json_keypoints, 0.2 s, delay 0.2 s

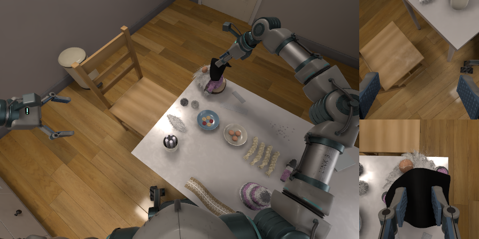R 710 -256 178, 31 39 -87, 78 -63 0, 33. L 450 306 260, 26 -55 -80, -96 -11 -24, 96. Base. Camera 192 -6 705, 42 -5 -90, -12 -99 0
{"right": {"points": [672.6, -302.9, 281.4, 689.5, -239.2, 177.7, 730.9, -272.8, 177.5]}, "left": {"points": [418.8, 371.4, 355.9, 394.3, 299.8, 246.2, 506.1, 312.1, 274.5]}, "base": [0.0, 0.0, 0.000]}

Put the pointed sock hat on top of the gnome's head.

{"right": {"points": [672.6, -302.7, 281.5, 685.2, -235.2, 177.8, 735.8, -276.4, 177.6]}, "left": {"points": [418.9, 371.7, 355.8, 394.3, 300.0, 246.2, 506.1, 312.4, 274.4]}, "base": [0.0, 0.1, 0.000]}
